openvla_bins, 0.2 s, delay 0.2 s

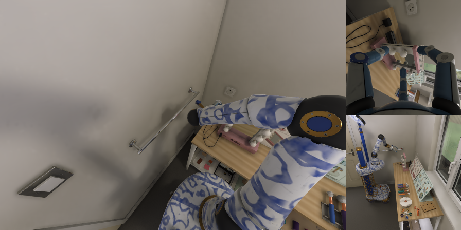R 262 -18 668, 66 -11 75, 71 -26 -66, 69, tips 0 -43 146, 37 21 146, -37 21 147. Base. Head 22 50. Camera 811, 0 -64 -77

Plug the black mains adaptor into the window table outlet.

128 128 128 128 128 128 125 128 128 128 128 128 128 128 128 128 157 148 128 128 128
